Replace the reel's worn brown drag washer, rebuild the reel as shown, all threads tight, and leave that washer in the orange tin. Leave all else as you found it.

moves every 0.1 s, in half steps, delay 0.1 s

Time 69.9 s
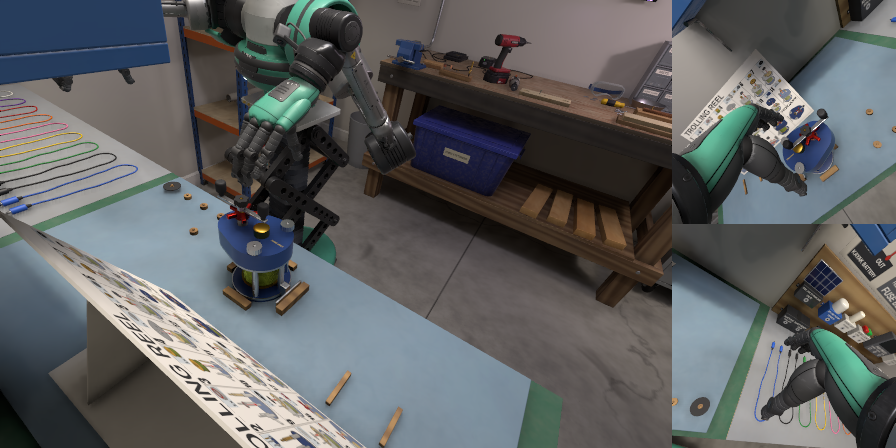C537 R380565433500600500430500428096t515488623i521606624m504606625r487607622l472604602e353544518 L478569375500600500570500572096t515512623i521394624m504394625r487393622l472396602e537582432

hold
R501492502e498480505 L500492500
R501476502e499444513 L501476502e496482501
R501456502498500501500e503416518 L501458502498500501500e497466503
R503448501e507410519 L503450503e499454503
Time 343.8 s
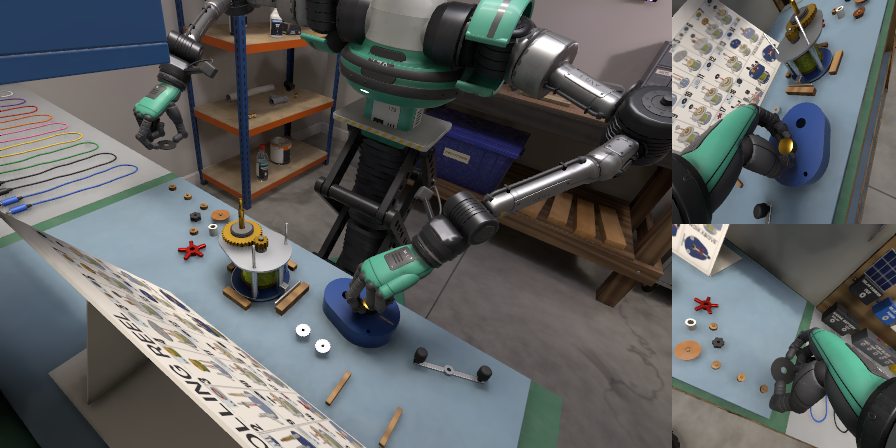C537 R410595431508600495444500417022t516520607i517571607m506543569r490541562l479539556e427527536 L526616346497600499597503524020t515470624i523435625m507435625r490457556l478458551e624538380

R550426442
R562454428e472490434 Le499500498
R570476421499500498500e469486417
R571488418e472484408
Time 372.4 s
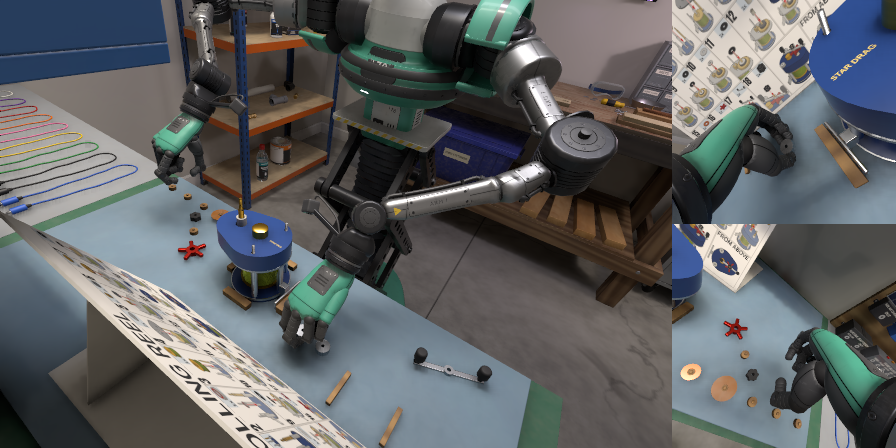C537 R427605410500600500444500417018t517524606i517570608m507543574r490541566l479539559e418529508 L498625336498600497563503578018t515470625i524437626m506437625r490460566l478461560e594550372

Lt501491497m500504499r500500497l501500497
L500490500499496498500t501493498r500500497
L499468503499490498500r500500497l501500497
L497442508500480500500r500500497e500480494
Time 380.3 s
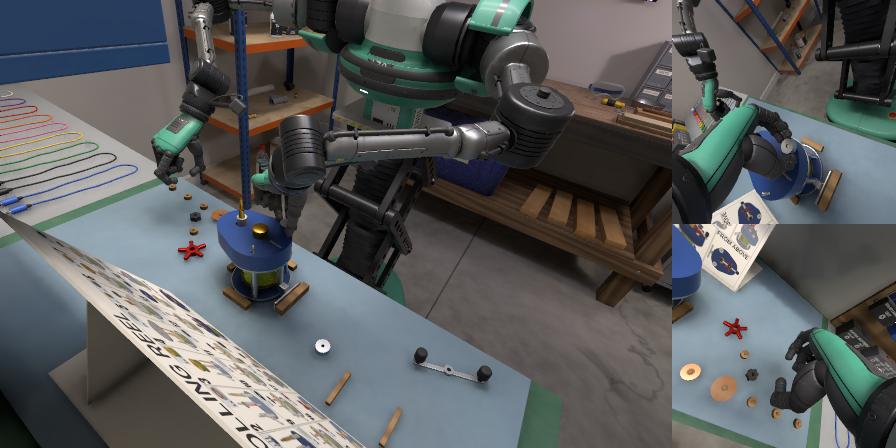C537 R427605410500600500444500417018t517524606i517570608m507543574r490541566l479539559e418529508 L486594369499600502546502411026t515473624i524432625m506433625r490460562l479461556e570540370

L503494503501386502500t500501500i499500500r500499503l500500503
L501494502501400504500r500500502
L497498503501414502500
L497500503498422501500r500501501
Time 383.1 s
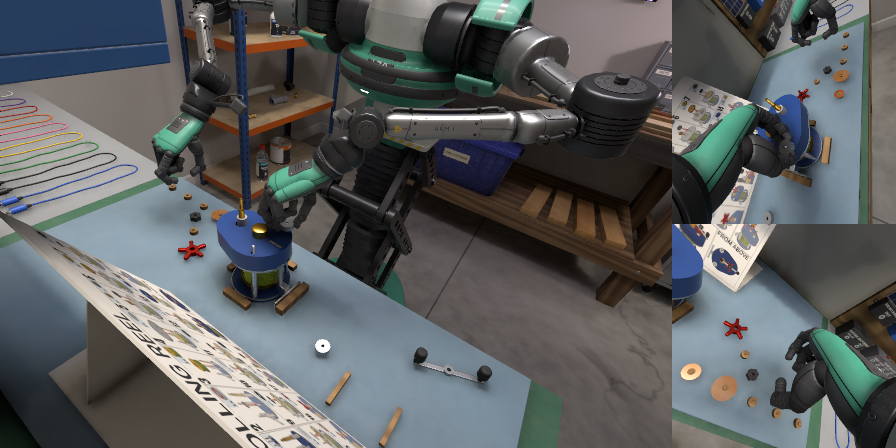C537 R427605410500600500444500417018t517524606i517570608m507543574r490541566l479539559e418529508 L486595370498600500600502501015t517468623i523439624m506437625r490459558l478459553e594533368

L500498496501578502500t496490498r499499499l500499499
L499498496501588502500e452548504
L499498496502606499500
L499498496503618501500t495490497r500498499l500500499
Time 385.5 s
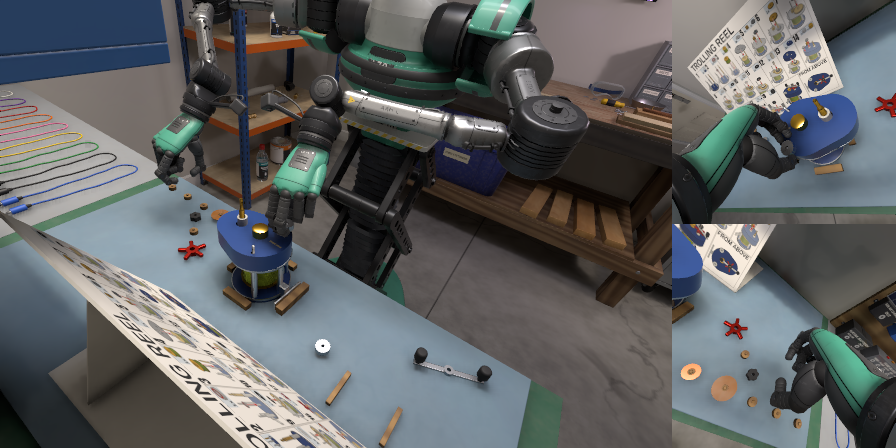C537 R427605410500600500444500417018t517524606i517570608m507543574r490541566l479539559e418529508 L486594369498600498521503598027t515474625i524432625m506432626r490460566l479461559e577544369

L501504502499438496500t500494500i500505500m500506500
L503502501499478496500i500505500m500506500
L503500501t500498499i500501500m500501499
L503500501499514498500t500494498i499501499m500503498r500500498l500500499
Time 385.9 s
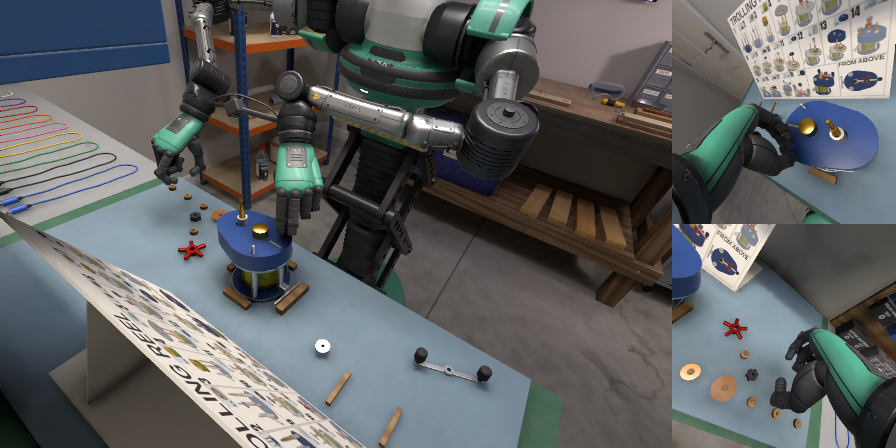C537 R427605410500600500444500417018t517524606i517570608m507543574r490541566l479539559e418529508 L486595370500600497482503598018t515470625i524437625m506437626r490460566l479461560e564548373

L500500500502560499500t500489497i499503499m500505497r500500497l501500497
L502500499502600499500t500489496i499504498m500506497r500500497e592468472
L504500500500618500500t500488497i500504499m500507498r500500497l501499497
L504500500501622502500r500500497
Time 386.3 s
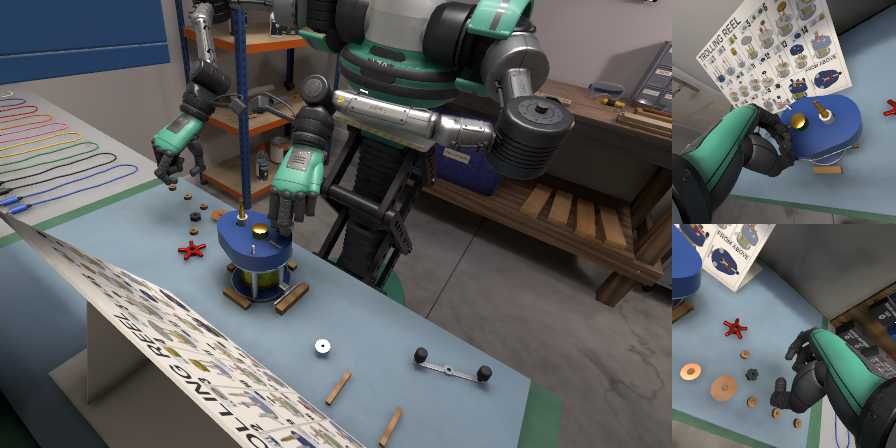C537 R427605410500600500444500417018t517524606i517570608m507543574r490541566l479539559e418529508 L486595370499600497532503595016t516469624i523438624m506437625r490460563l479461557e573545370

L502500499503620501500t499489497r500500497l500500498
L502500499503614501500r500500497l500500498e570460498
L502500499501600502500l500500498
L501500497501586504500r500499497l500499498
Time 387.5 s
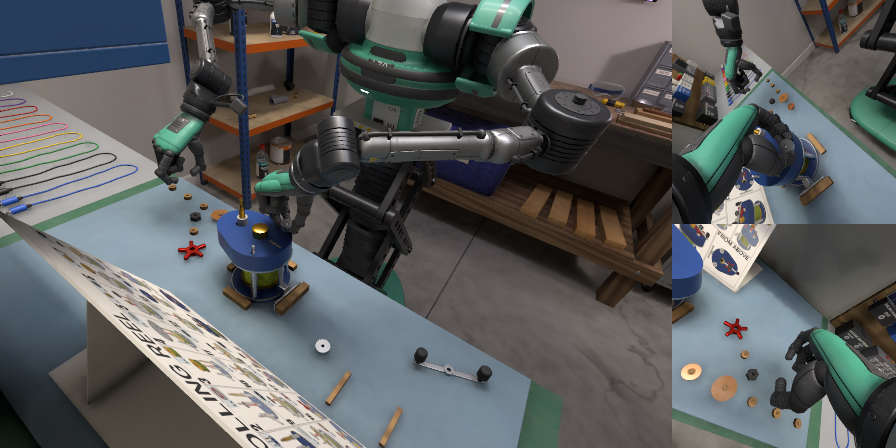C537 R427605410500600500444500417018t517524606i517570608m507543574r490541566l479539559e418529508 L487595369499600502562503422016t517468624i524438625m506437626r490458556l478459551e582540368

L498498501502580499500t499496499i500502500m500503499
L498498501500534500500t501500500i500499500m500500499r501501500
L498498501500508500500t500501500m500499500
Lt500501500i500498500m500498500
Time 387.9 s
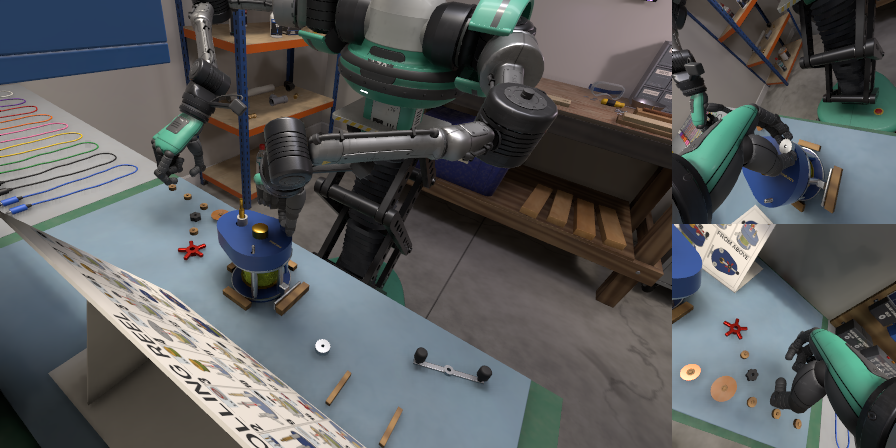C537 R427605410500600500444500417018t517524606i517570608m507543574r490541566l479539559e418529508 L486595369499600503520503402017t517469624i524437625m506437626r490458556l478459551e565541371

Lt499502500i500498500m500498500
Lt499503500i500497500m500497500
Li500498500
L500498500500498500500
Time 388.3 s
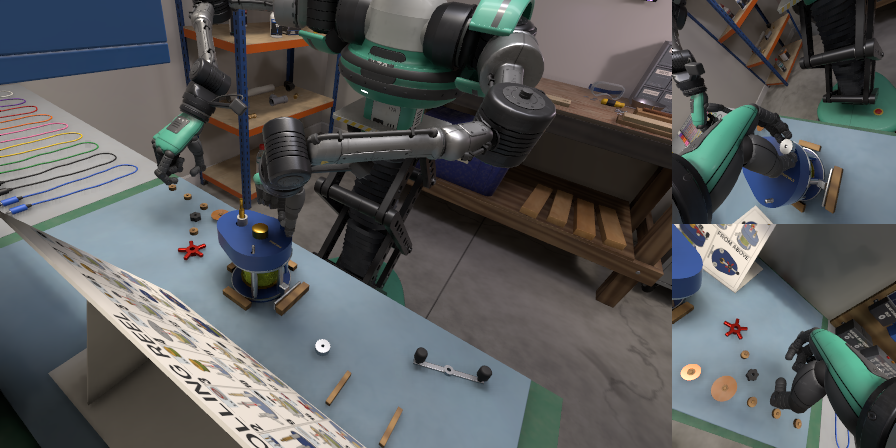C537 R427605410500600500444500417018t517524606i517570608m507543574r490541566l479539559e418529508 L486595369499600503519503402022t517471624i524435625m506434626r491459556l478459551e564541371

L502496499497460499500m500499500r500502502l500500503e543494489
L500494500497414499500t499501500i500499500r499501506l500501503
L503492501500388500500r499501505l501502506e616492484
L503496503501384502500t499501500r500500503l500501503e610484491
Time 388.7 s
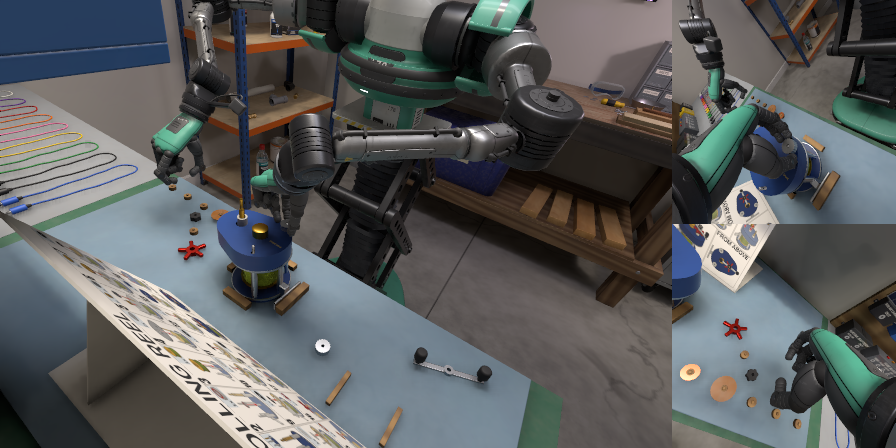C537 R427605410500600500444500417018t517524606i517570608m507543574r490541566l479539559e418529508 L486594369500600501557501418026t516473624i524433625m506432626r490460560l478459554e573540369

L501496504501394502500r500499504
L499496503501408502500l500500502
L499500503501416502500
L500500504498418501500r500500502
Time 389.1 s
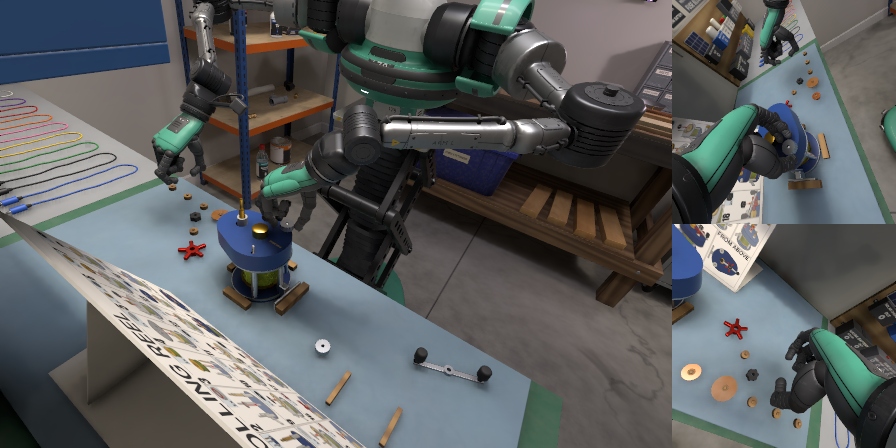C537 R427605410500600500444500417018t517524606i517570608m507543574r490541566l479539559e418529508 L486594369498600501598502478026t516474624i524433625m506432626r490459564l478460557e592536368

L501500504498418501500l500500501
L501498502498416501500
L498500501500410500500l501500501
L496500501500400500500
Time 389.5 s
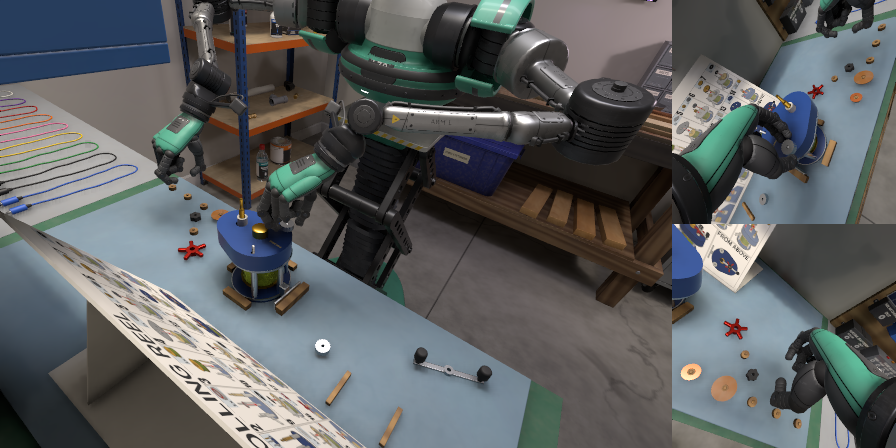C537 R427605410500600500444500417018t517524606i517570608m507543574r490541566l479539559e418529508 L486594370498600499595502530027t516474624i524433625m506432626r490459566l478460558e594535368

L498500501498392501500
L498502501497384499500l500501501
L497504499499380498500e387530514
L498506501499378496500
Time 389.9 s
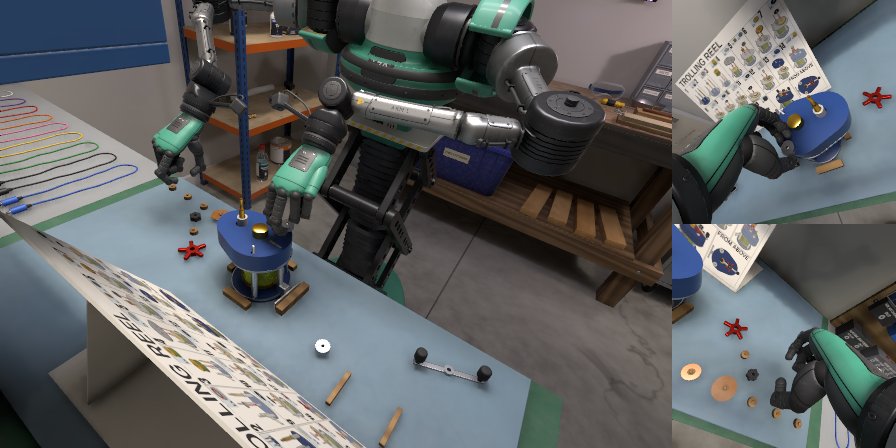C537 R427605410500600500444500417018t517524606i517570608m507543574r490541566l479539559e418529508 L486594370498600499546502589027t516474624i524433625m506432626r490459566l479461559e581541369

L501504502499406496500t499495500i500504500m500506500
L501504504499452496500
Lt500495500i500505500m500506499
Lt500498499i499500500m500502499
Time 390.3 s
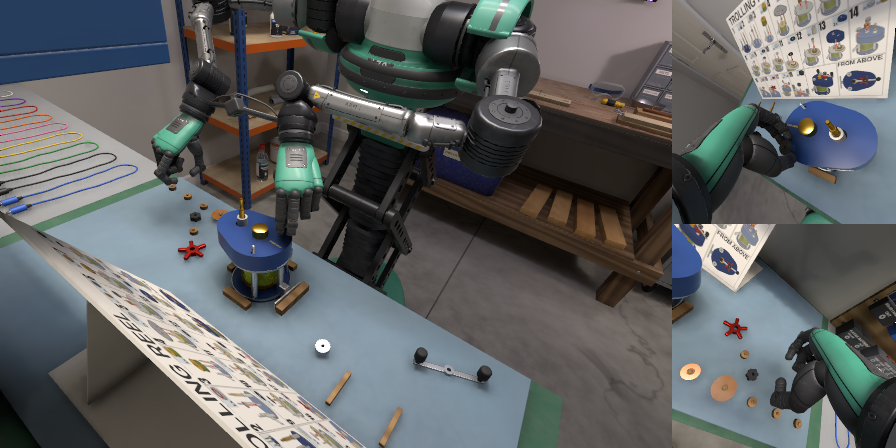C537 R427605410500600500444500417018t517524606i517570608m507543574r490541566l479539559e418529508 L485595370500600497482503598020t515471625i524436625m506436626r490459566l479461560e564546373

L503500501499528498500t501493498i499501499m500504498r500500498l500499499
L502502499502574499500t501488497i499503499m500505498r500500497l501500497e566474476
L502500499502608499500t500488497i500504499m500506498r500500497l501500497
L504500500502620499500t500487496i500504499m500506498r500500497l501499497
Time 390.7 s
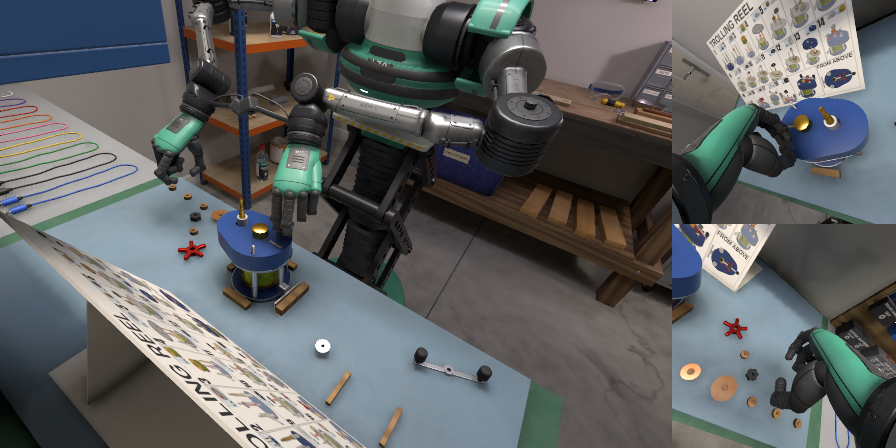C537 R427605410500600500444500417018t517524606i517570608m507543574r490541566l479539559e418529508 L485595370500600498507503600018t516470624i523438625m506437625r490459564l479461558e569544371

L504500499501620502500r500500497l501500497e608472492
L502500499501618502500r500500497l500500498
L502500499503610501500t499488497r500500497l500500498e562462499
L501500497503596501500t498489497l500500498
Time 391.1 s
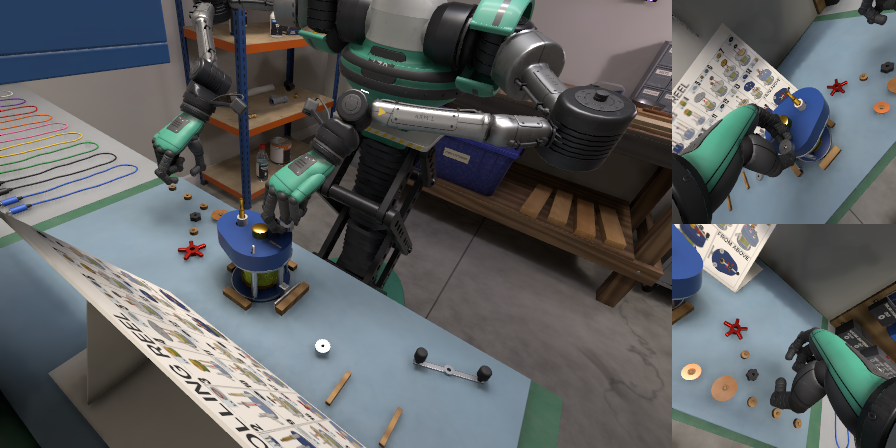C537 R427605410500600500444500417018t517524606i517570608m507543574r490541566l479539559e418529508 L486595370499600498586502550016t517469624i523438625m507437625r490460560l479461555e590538368

L501500497503584503500r500499497l500499498
L501500497501578504500
L500500496501578502500
L499500496501578502500r499499499l500499499
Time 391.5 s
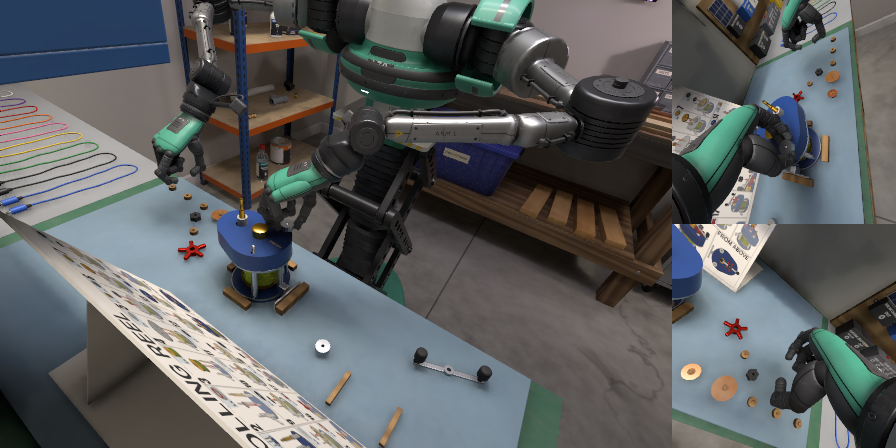C537 R427605410500600500444500417018t517524606i517570608m507543574r490541566l479539559e418529508 L486595370498600500600502491017t516469624i523438625m507437625r490459557l479460552e594534368

L499500496503584501500e456542502
L499500496502600499500
L499500496502614499500r500499499l500499499
L497498497503620501500
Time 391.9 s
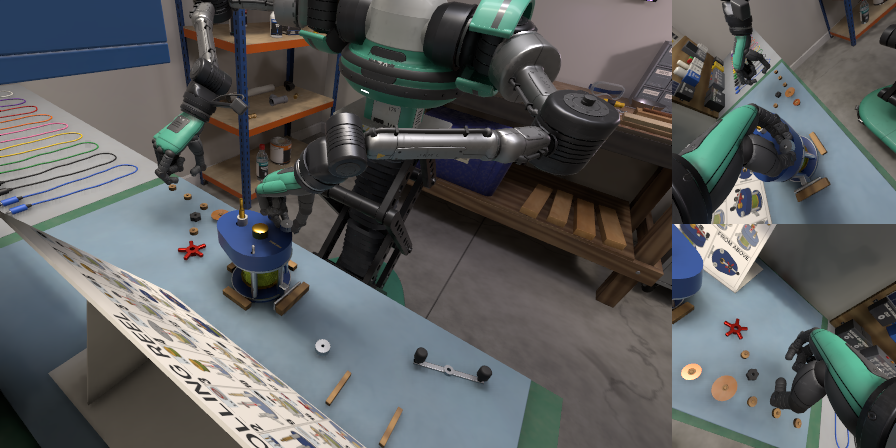C537 R427605410500600500444500417018t517524606i517570608m507543574r490541566l479539559e418529508 L487595369499600501572501431017t516469624i524438625m507437625r490458557l478459551e585540368

L497498499503608501500t498493498i500503499m500504498
L498498501502564499500t500498500i500501500m500501500l500501501
L498496501502506499500t500501500i500499500m500499500r500501501
L500494500500444500500t500501500e558498488
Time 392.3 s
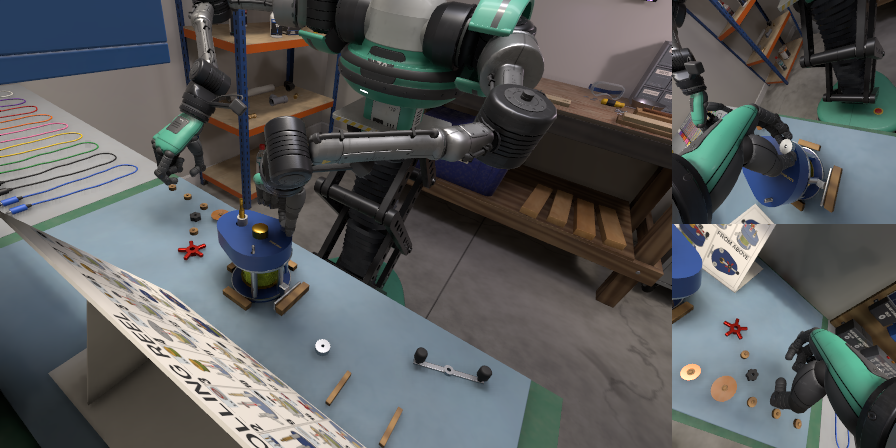C537 R427605410500600500444500417018t517524606i517570608m507543574r490541566l479539559e418529508 L486595369500600503521503402018t517470625i524437625m507436626r490457556l478459551e565542371

L501494502500402500500t499502500i500498500m500498500
L501494502500386500500t499502500i500497500m500497500
L501496502500386500500e601484494
L500496504501398502500m500498500r500500501
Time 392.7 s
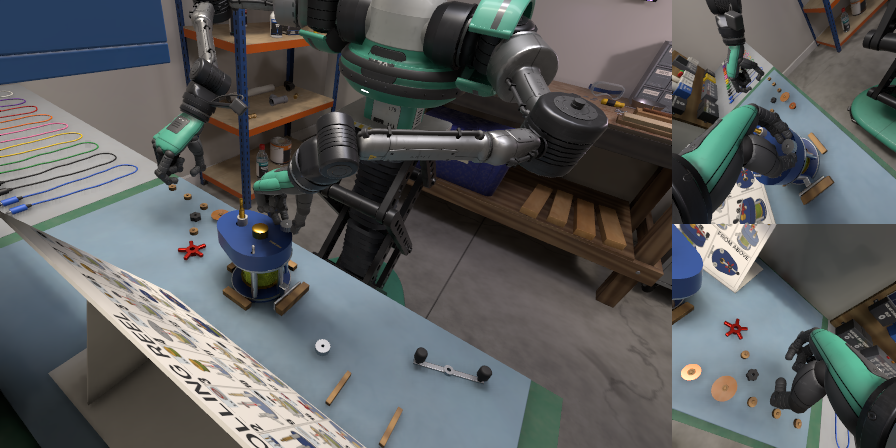C537 R427605410500600500444500417018t517524606i517570608m507543574r490541566l479539559e418529508 L486594369499600501578501438023t516472625i524434625m507434626r490458557l478459552e582541369

L500496504501410502500t499501500r500502503l501502503
L499498503501416502500t499501500r500501506
L499500503498416501500t499501500l501501505
L499500503498416501500r500501503
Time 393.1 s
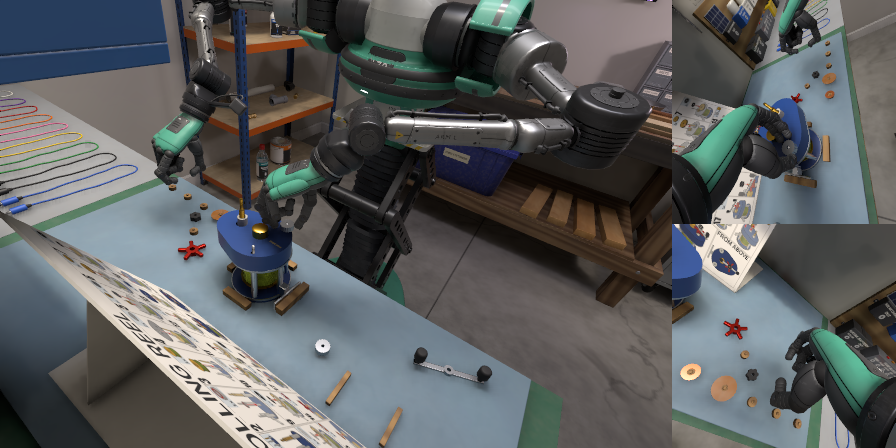C537 R427605410500600500444500417018t517524606i517570608m507543574r490541566l479539559e418529508 L486594370498600501600502500025t516473624i524433625m507432626r490460561l478461555e594537369

L498498501498412501500r500500502l500500503
L498500501500402500500r500500502
L498500501499392498500r500500502l500500502
L497500499497386499500r500500502
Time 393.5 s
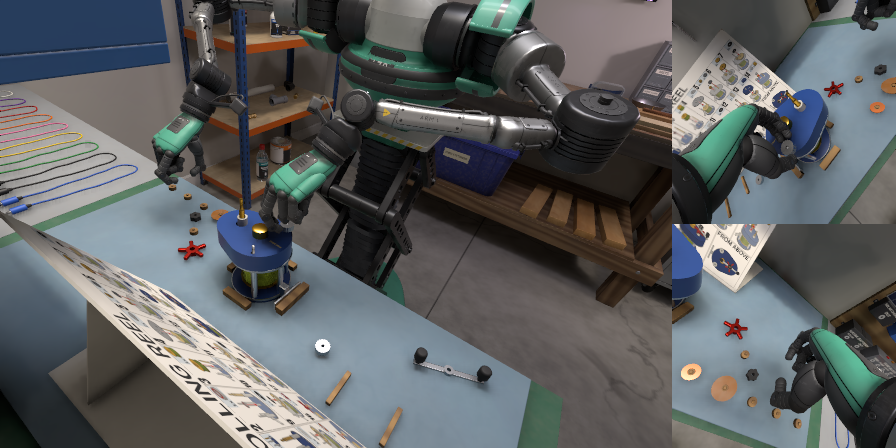C537 R427605410500600500444500417018t517524606i517570608m507543574r490541566l479539559e418529508 L486594370498600500577502563026t515473624i524433625m507432626r490460565l478461558e592539369

L498504501497382499500
L498506501499378498500e383532520
L500506500499388496500t500496500i500502501m500504500
L501502502499432496500t500495500i500504501m500506500
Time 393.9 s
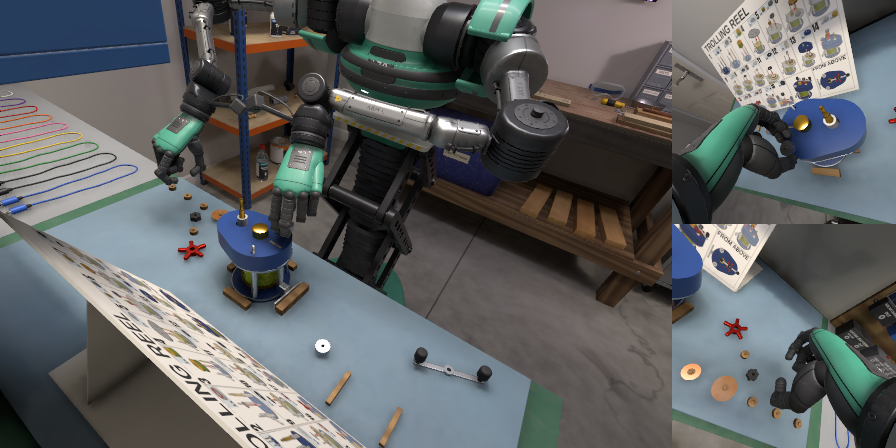C537 R427605410500600500444500417018t517524606i517570608m507543574r490541566l479539559e418529508 L485595369498600498502502600026t515473624i524433625m507432626r490460566l478461560e572546371

L501502504499476496500t500497500i500505500m500506500
Lt500497499i500502499m499502499
L503500501501512497500t501492498i499502499m499504498r500499498l501500498
L502500499501554497500t501487496i499504498m499505497r500500497
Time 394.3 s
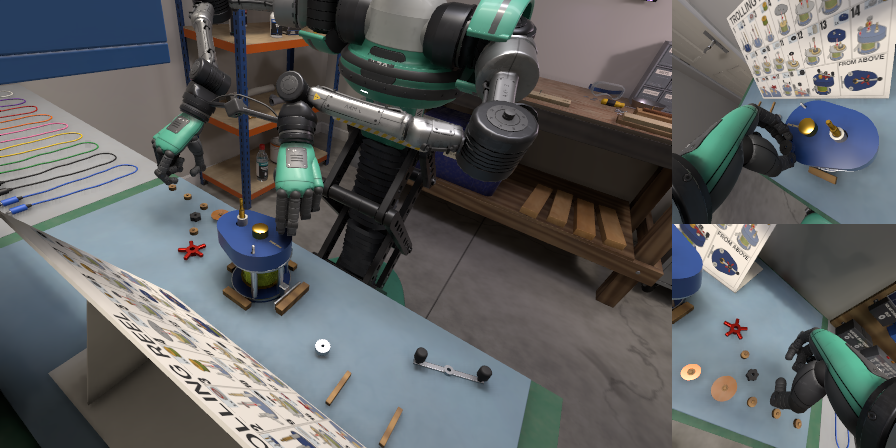C537 R427605410500600500444500417018t517524606i517570608m507543574r490541566l479539559e418529508 L486595370500600497483503599019t515471624i524437625m506436626r490460566l478461559e564549373

L502500499500596500500t500492498i499503499m500504498r500500497l501500497e588470474
L503500501501618502500t499492497r500500497
L504500499503622501500t499490497i500502499m500504498r500500497l501500497
L502500499502620499500t499489497i500503499m500505498r500500497e597468494
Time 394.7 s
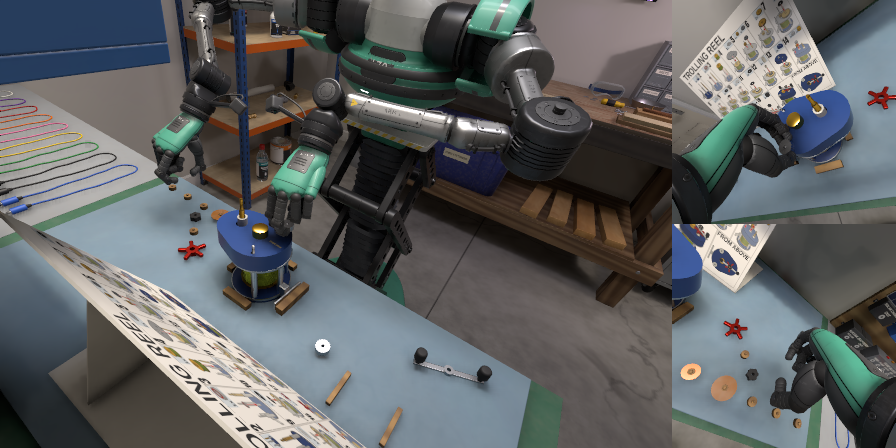C537 R427605410500600500444500417018t517524606i517570608m507543574r490541566l479539559e418529508 L486595370499600498541502591017t516469624i523438625m506437625r490460563l479461557e579544369

L502500499501614502500r500500497l500500498e572458497
L502498499501602504500i499504499r500499497l500500498
L501498497501588504500l500499498
L499500498501582502500
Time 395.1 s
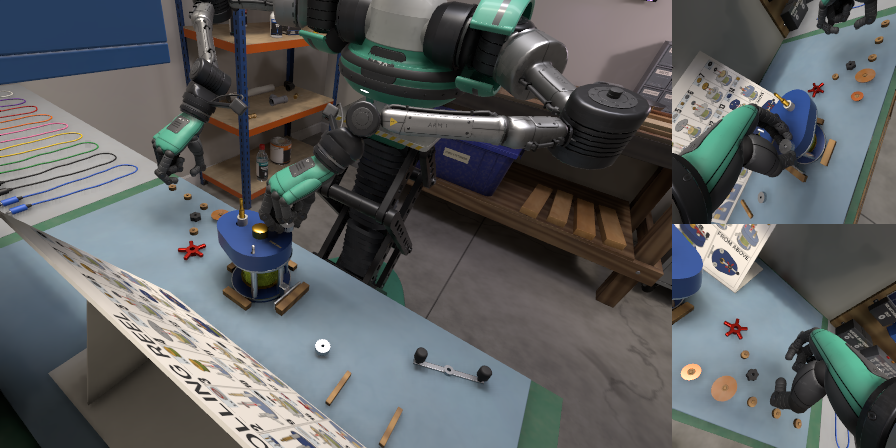C537 R427605410500600500444500417018t517524606i517570608m507543574r490541566l479539559e418529508 L486595370498600499597502525016t517468624i524438625m505438625r490459558l479461553e594537369

L497500499503582501500t497490497i499505499r499499498l500499499
L497498499503582501500
L497498499503584501500
L499498496502594499500t497490497r500498499l500499499
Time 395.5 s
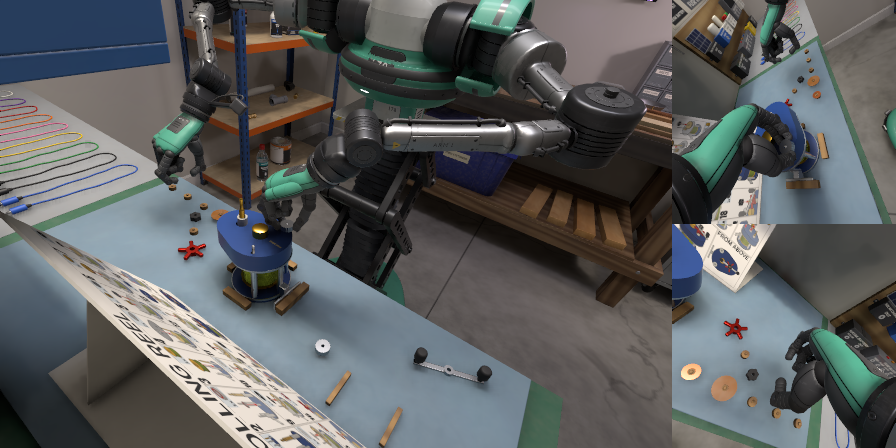C537 R427605410500600500444500417018t517524606i517570608m507543574r490541566l479539559e418529508 L486595370498600501594502466016t516469624i523438625m506437625r490459557l479459552e592537368

L499498498502608499500
L497498499501616502500
L497498499503614501500t498492498i499503499
L497496499502578499500t499497499i500501499m500502499
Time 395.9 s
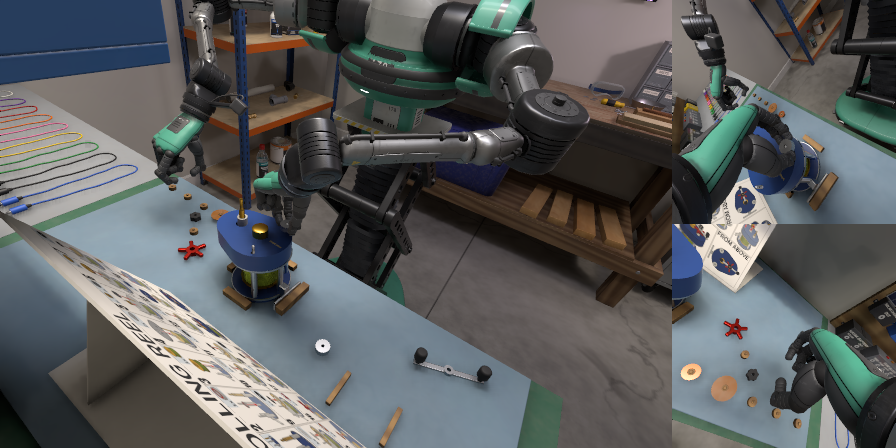C537 R427605410500600500444500417018t517524606i517570608m507543574r490541566l479539559e418529508 L487595369499600502551502414016t516468624i523438625m506437625r490457556l478458551e575541369

L498496501t500501500i500499500m500499500r500501500
L501498502499506498500t500501500i500499500
Lt500502500i500499500m500498500
Lt500502500i500498500m500497500
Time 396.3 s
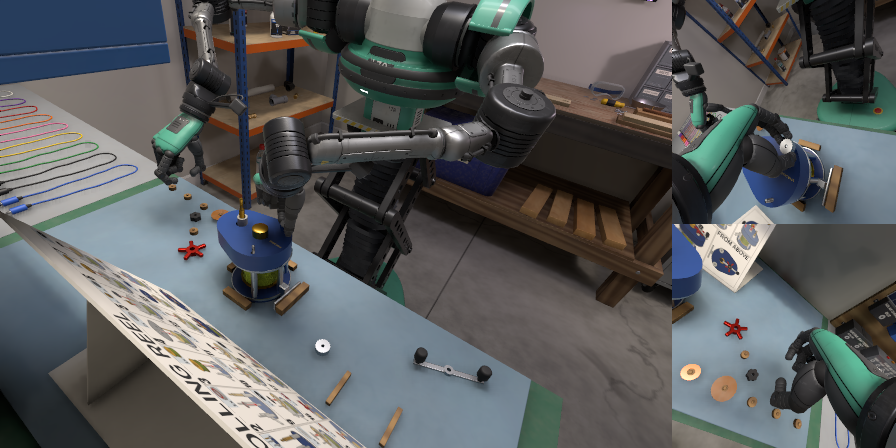C537 R427605410500600500444500417018t517524606i517570608m507543574r490541566l479539559e418529508 L486595369499600503519503402019t516470624i524436625m506435625r490458556l478458551e565541371

Lt500502500
L500498500500494500500i500498500r500500502l500501501
L500496500500454500500t500502500i500498500r500503503l500501504e549496487
L502494499499410498500t499502500r500501506l500501503
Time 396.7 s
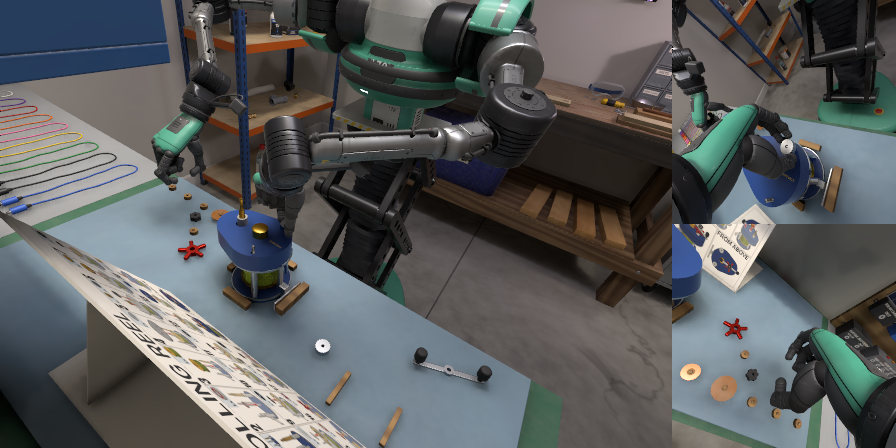C537 R427605410500600500444500417018t517524606i517570608m507543574r490541566l479539559e418529508 L486595369499600503524503403024t516472624i524434625m506433625r490458557l478459552e565541371

L504492500500386500500r500501504l501501505
L503494501501384502500m501500500l500500503e609486493
L501496502501396502500r500500502l500500503
L499498503501410502500r500500502
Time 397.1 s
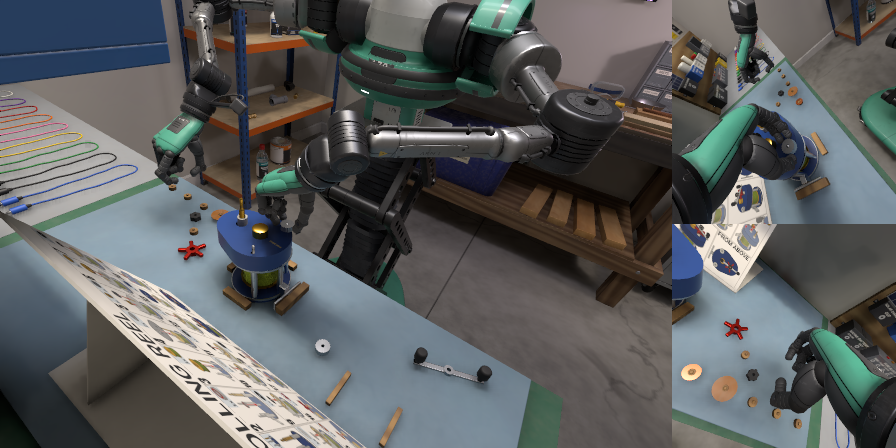C537 R427605410500600500444500417018t517524606i517570608m507543574r490541566l479539559e418529508 L486594369499600501587502450026t515474624i524433625m506433625r490460562l478460557e586540368

L497498503499416503500r500500502
L499500503498418501500r500500502l501500501
L501498502500418500500r500500502
L501500502500416500500r500500502
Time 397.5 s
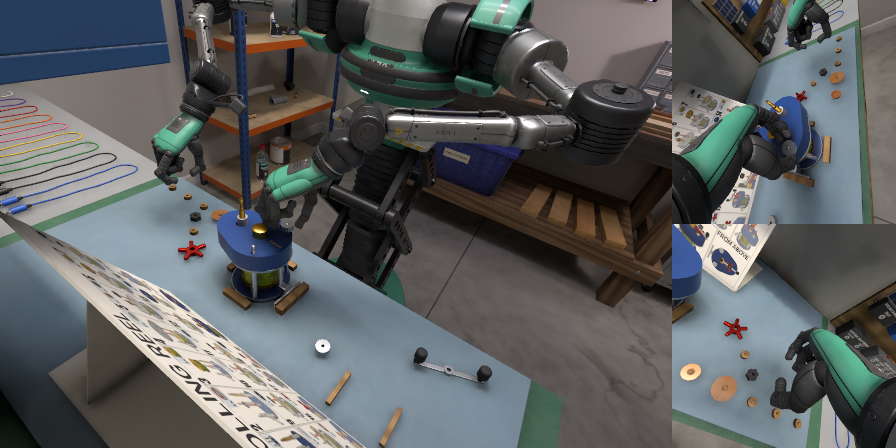C537 R427605410500600500444500417018t517524606i517570608m507543574r490541566l479539559e418529508 L486594370498600500600502509026t515474624i524433625m507433625r490460565l478460558e595535368

L498500501498408501500l500501501
L498498501498400501500
L497500499497392499500
L497504499497384499500
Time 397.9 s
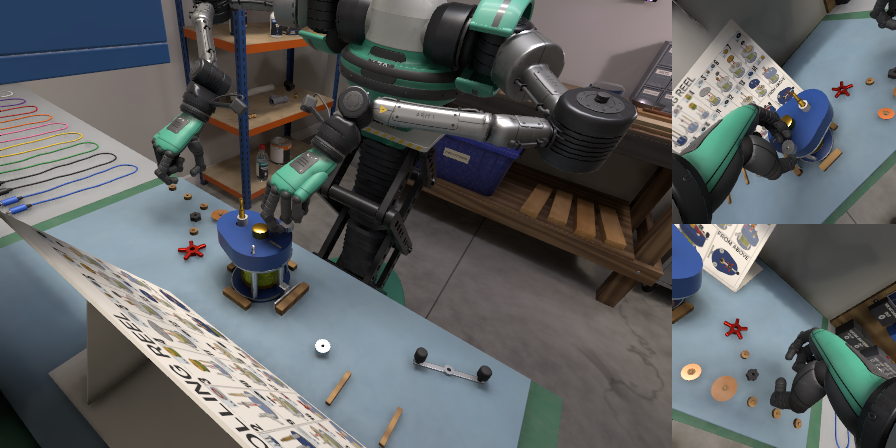C537 R427605410500600500444500417018t517524606i517570608m507543574r490541566l479539559e418529508 L486594370497600499570502571026t515474624i524433625m507433625r490460566l479461560e590539368

L497504499497378499500e386532515
L498504501499378496500
L499504503499410496500t500496500i500504500m500505500
L501502504499458496500
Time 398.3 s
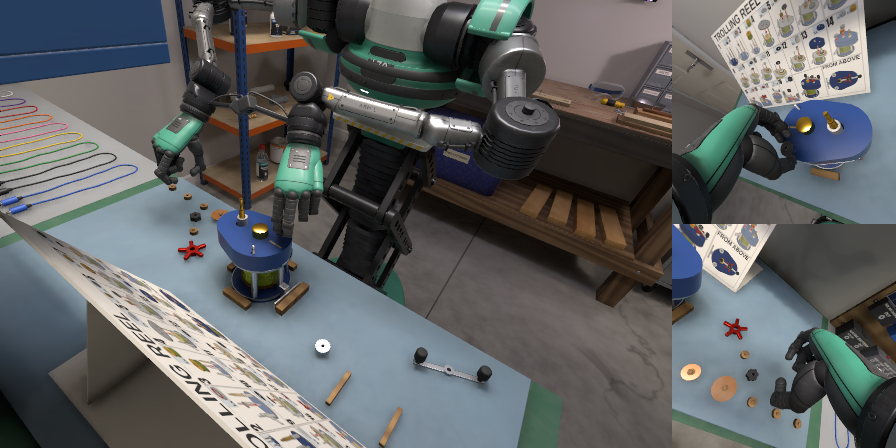C537 R427605410500600500444500417018t517524606i517570608m507543574r490541566l479539559e418529508 L485595369498600498492502600026t515474624i524433625m507433625r490460566l478461560e569546371

Lt500496500i500504500m500505500
Lt500497500i500504500m499500500
L502500499499530498500t500499500i499500500m499502499e523486489
L500502500500578500500t500494498i499501499m500504498r500500498l501500499
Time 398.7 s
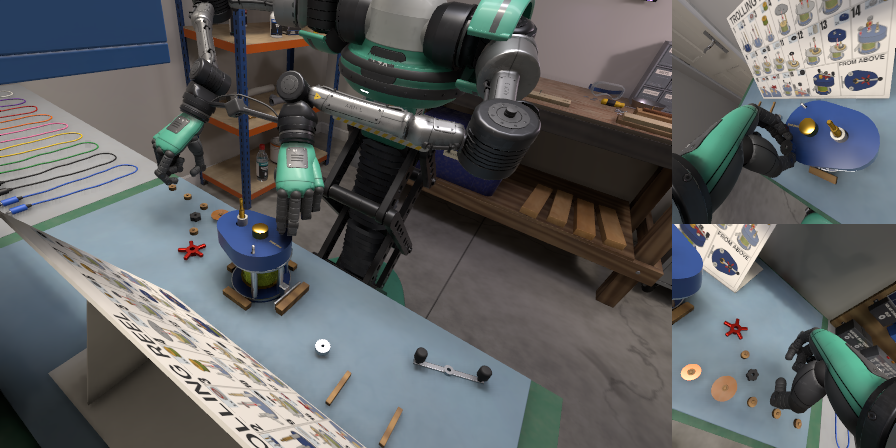C537 R427605410500600500444500417018t517524606i517570608m507543574r490541566l479539559e418529508 L486595370500600497485503599019t515470624i524438625m506436626r490460566l478461560e564548373

L503500501502610499500t501489497i499503499m500507498r500500497l501500497
L506500500502620499500t500489497i500504499m500506498r500500497e613466481
L504500500501622502500t499489497i500504499m500506498r500500497l501500497
L504500499501620502500m500506498r500500497e590468499
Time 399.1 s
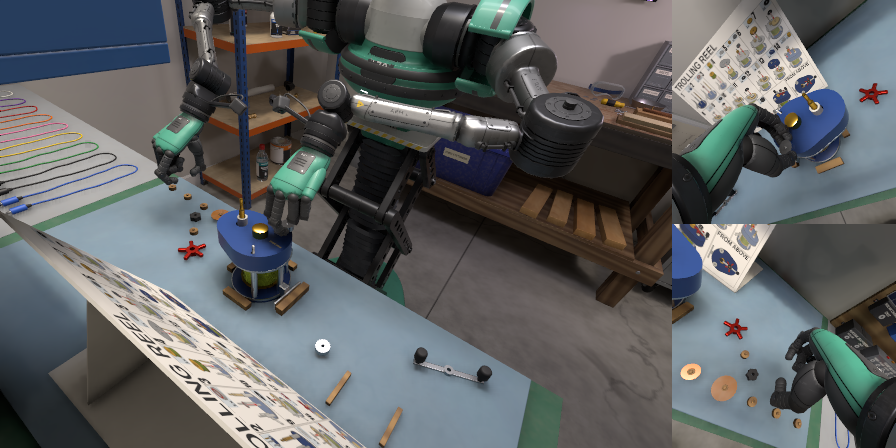C537 R427605410500600500444500417018t517524606i517570608m507543574r490541566l479539559e418529508 L486595370499600498559502581015t518469624i523439625m506438625r490460563l479461557e581542369

L504500499503608501500t497489497r500500497l500500498e560462500
L503498497503592501500t497490497r500500497l500500498
L503500497501582502500i499504499l500500498
L501500497501580502500r500499497l500499498
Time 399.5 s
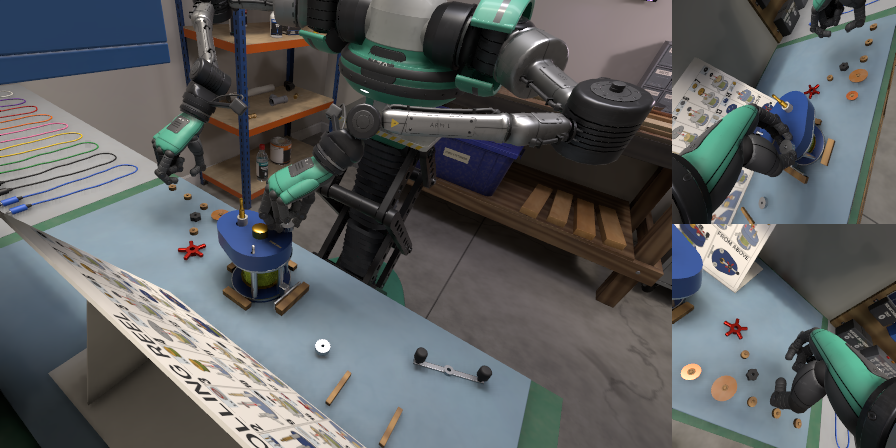C537 R427605410500600500444500417018t517524606i517570608m507543574r490541566l479539559e418529508 L486595370499600500598501519015t518468624i524439625m506438625r490460560l479461554e594535368

L500500496503580501500
L500498496503578501500
L500498496501584502500t496490497r499499499l500499499
L500498496501598502500
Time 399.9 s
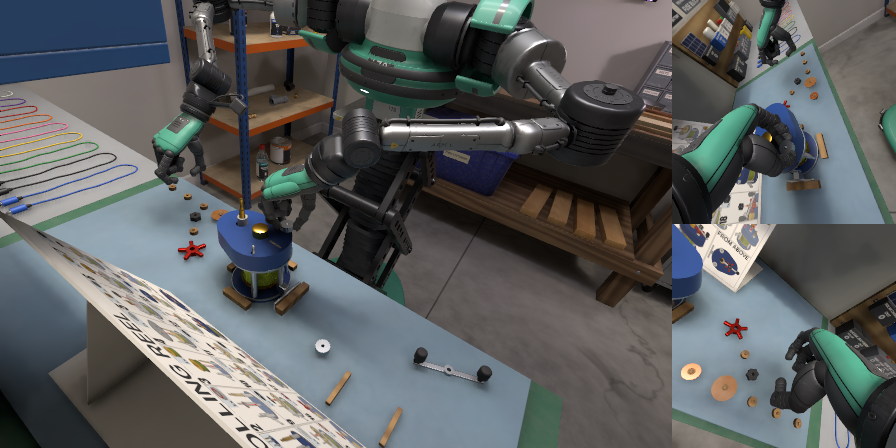C537 R427605410500600500444500417018t517524606i517570608m507543574r490541566l479539559e418529508 L486595370499600501595502469015t518468624i523439625m506438625r491459557l479460552e591536368

L500498494503612501500
L498498494503618501500r500499499l500499499
L497498497503606501500t498494498i500503499m500505498
L497496499500564500500t500499500i500501500m500501500r500500501l500501500
